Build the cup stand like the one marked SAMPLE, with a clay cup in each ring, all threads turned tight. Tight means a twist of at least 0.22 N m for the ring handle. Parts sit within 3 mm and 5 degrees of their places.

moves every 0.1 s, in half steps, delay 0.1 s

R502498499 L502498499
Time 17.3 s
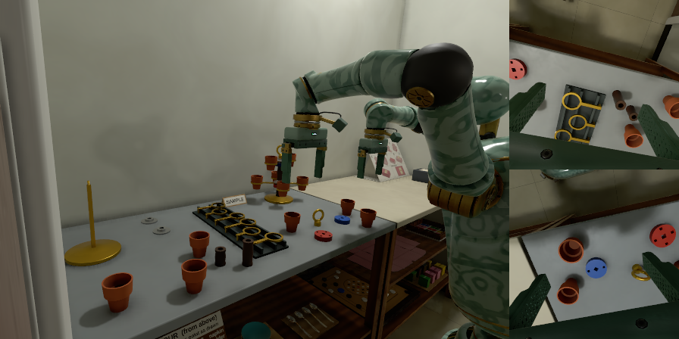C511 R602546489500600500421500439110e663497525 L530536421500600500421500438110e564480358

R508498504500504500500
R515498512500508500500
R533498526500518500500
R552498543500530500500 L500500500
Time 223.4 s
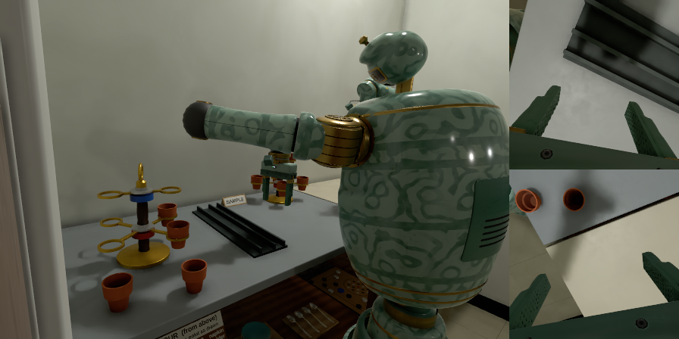C511 R617522548500600501452499588110e683488529 L522567469495600492433503575078e470501432

L565502550493564513500
L565504550495566513500
L563502548499564512500
L563502550501564512500
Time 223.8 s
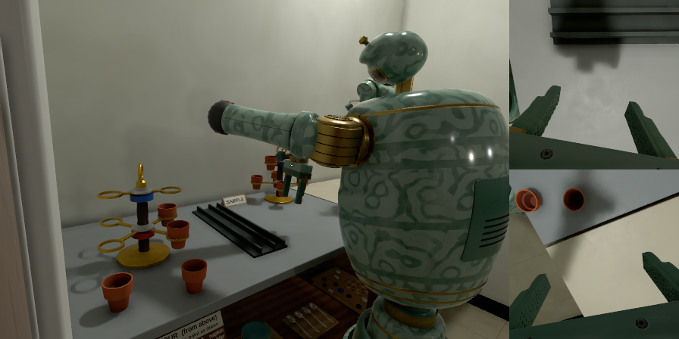C511 R617522548500600500452500588110e683488529 L533568478484598492468503595078e479500449

L565502552501564514500
L567502554503564514500e572518566
L567502556505566514500e569526556
L567502556507566513500e567530548
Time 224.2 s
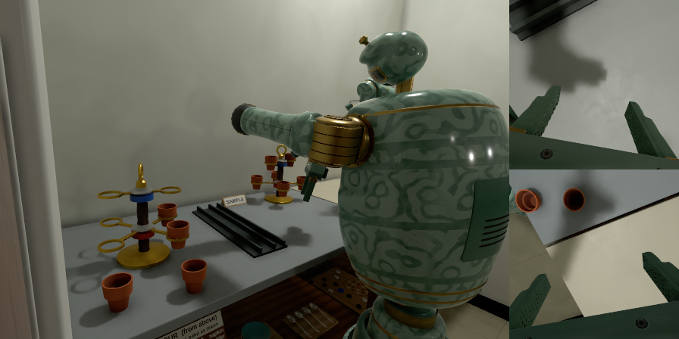C511 R617522548500600500452500588110e683488529 L548568490472596503520502598078e498503467

L570502558509564513500
L572502560511564511500
L574502561511564509500
L574502561513564509500
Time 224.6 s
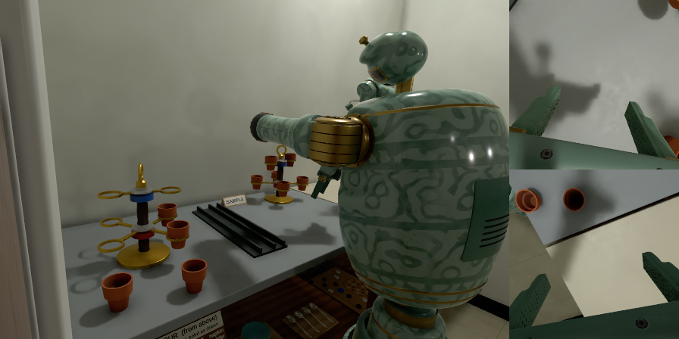C511 R617522548500600500452500588110e683489529 L561569501469593520557502582078e508507474

L576500563515564507500e545564514
L580500565517566506500e543574508
L585502566516564504500e542574502
L587502568516564503500e542568498
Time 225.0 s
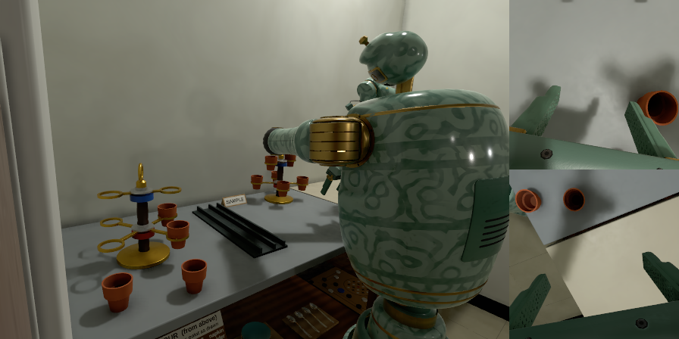C511 R617522548500600500452500588110e683489529 L580570516480588542591501542078e522523477

L589506568516564503500
L582516561516558501500
L567524550516548499500
L541526530512532497500
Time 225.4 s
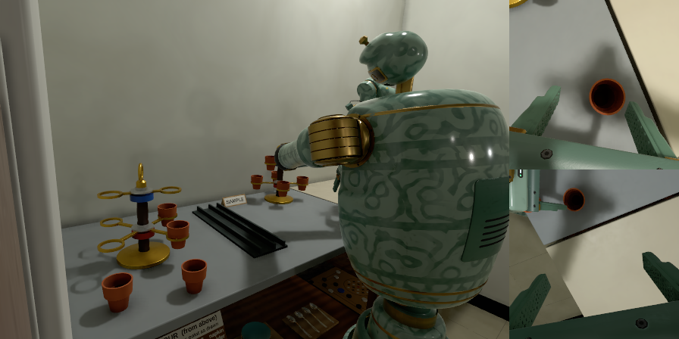C511 R617522548500600500452499588110e683489529 L596572528497585553600501504078e529531477

L515524515506518497500
L502516504
hold
hold
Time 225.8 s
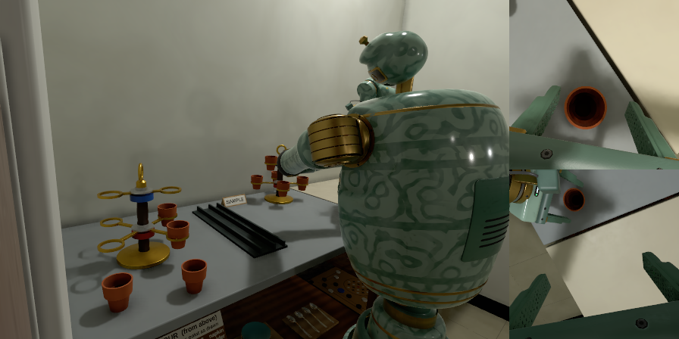C511 R617522548500600500452499588110e683489529 L601577532507582557599500488078e530535476

hold
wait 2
L498500500
hold
L498500498
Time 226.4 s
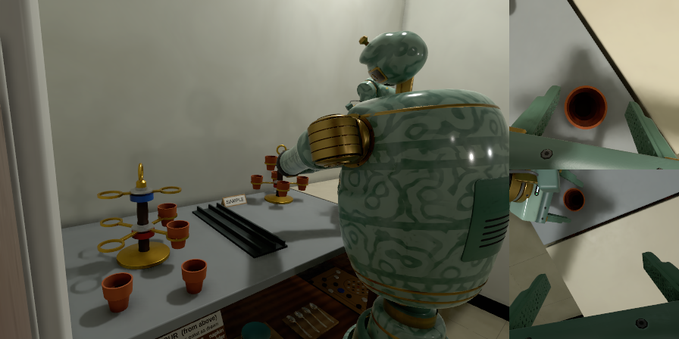C511 R617522548500600500452500588110e683489529 L601577532507582557599500488078e530535476

hold
hold
L498506502500500500494
L494516505
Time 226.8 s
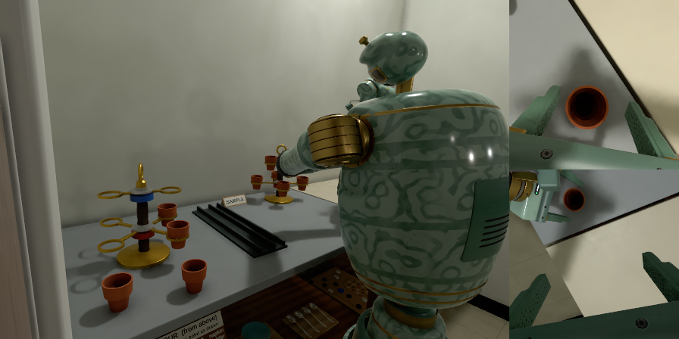C511 R617522548500600500452500588110e683489529 L601577532507582557599500488078e529535476

L494528505
L496536502
L498534500
L500528500
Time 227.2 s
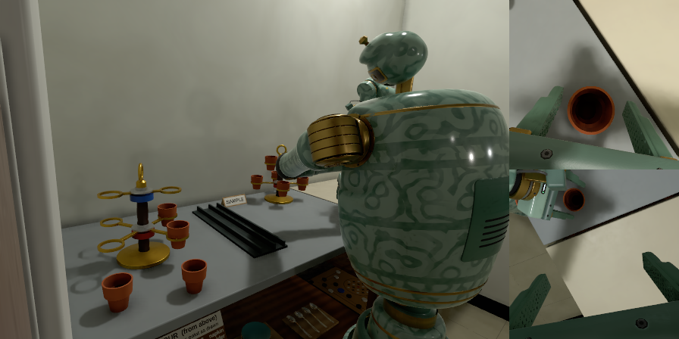C511 R617522548500600500452500588110e683489529 L600584533507582557599500488072e529539474

L500520498
L500514498500500500477
L500508498
hold
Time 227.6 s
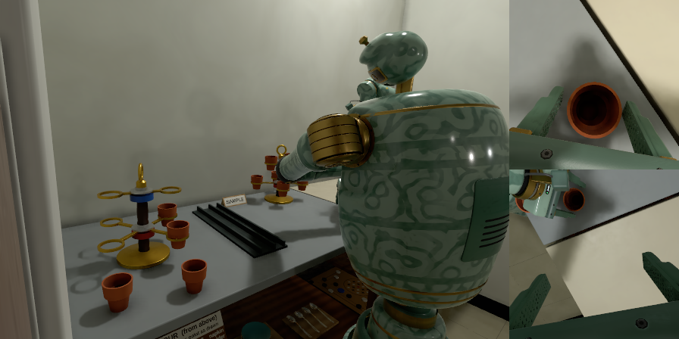C511 R617522548500600500452499588110e683489529 L600587533507582557599500488057e529540474

hold
L500502500
L498492498500498500500
L490478497500496500500
L465462493500486500500
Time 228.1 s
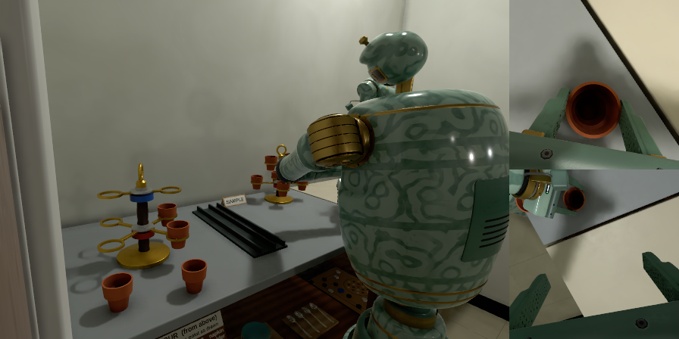C511 R617522548500600500452500588110e683489529 L599586532506582557599500490057e529539474

L437454488500478500500
L410454480500470500500
L391460476498464500500
L383462475498458500500
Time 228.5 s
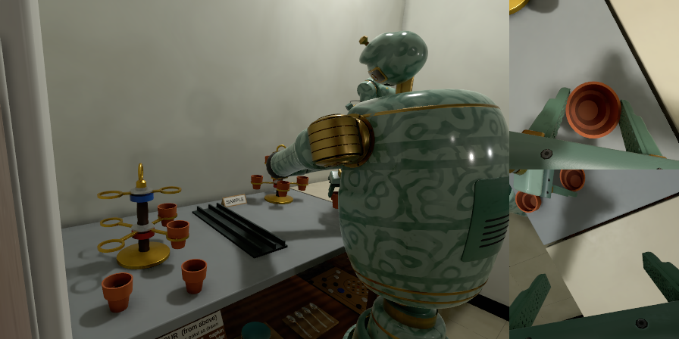C511 R617522548500600500452499588110e683489529 L582577529495582557600499509057e517536472

L383464475500458502500
L381464475500456502500
L381466473498456500500
L383464473498454500500e439462473
